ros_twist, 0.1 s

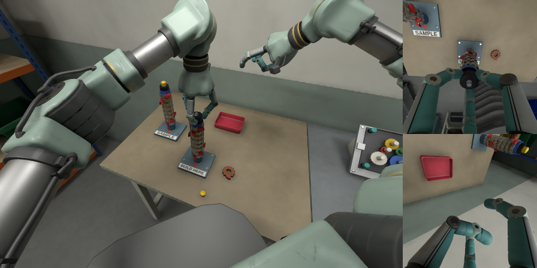R 550 -408 312, 66 24 -71, 67 24 71, 55, tips 0 28 102, 34 19 147, -35 20 147. L 466 -169 233, -1 1 -100, -19 -98 0, 27, tips 0 20 145, 19 -12 145, -20 -10 145. Base. Head -22 45. Camera 100 -35 550, 65 -27 -71, -38 -93 0

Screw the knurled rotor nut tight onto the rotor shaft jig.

right_twist: {linear: {x: 0.000, y: 0.000, z: 0.000}, angular: {x: 0.00, y: 0.00, z: 0.00}}
right_gripper: {position: 0.055}
right_thumb: {thumb_x: 0.000, thumb_y: 0.000, thumb_z: 0.000}
right_index: {index_x: 0.000, index_y: 0.000, index_z: 0.000}
right_middle: {middle_x: 0.000, middle_y: 0.000, middle_z: 0.000}
left_twist: {linear: {x: 0.000, y: 0.000, z: 0.000}, angular: {x: 0.00, y: 0.00, z: 0.00}}
left_gripper: {position: 0.013}
left_thumb: {thumb_x: 0.000, thumb_y: 0.148, thumb_z: 0.089}
left_index: {index_x: 0.183, index_y: -0.114, index_z: 0.147}
left_middle: {middle_x: -0.189, middle_y: -0.092, middle_z: 0.138}
cmd_vel: {linear: {x: 0.000, y: 0.000}, angular: {z: 0.00}}
head: {pan: 0.00, tilt: 0.00}
